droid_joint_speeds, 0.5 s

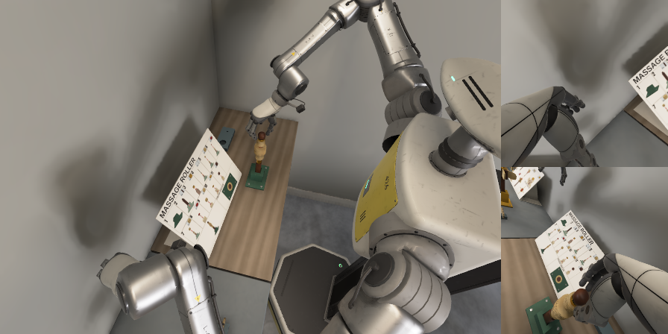R joints 111 77 -128 120 -98 19 -154, 513 -219 293, -1 -1 -100, 76 65 -1, 37, tips 14 24 134, 25 78 135, 6 77 135, -11 44 71. L joints 23 53 -2 126 48 -98 36, 582 398 340, 0 0 -100, -100 0 0, 104, tips 9 10 133, 25 -112 135, 7 -113 135, -11 -113 131. Torso joints 839. Base. Camera 302 432 982, 21 -56 -80, -91 -40 4

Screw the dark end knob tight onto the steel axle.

[0.00, 0.00, 0.00, 0.00, 0.00, 0.00, 0.00, 0.75, 0.002, 0.012, 0.000, 0.000, -0.010, 0.000, 0.000, -0.010, 0.000, 0.000, 0.000, 0.000, 0.00, 0.00, 0.00, 0.00, 0.00, 0.00, 0.00, 0.00, 0.000, 0.000, 0.000, 0.000, 0.000, 0.000, 0.000, 0.000, 0.000, 0.000, 0.000, 0.000, 0.000, 0.000, 0.000, 0.000]
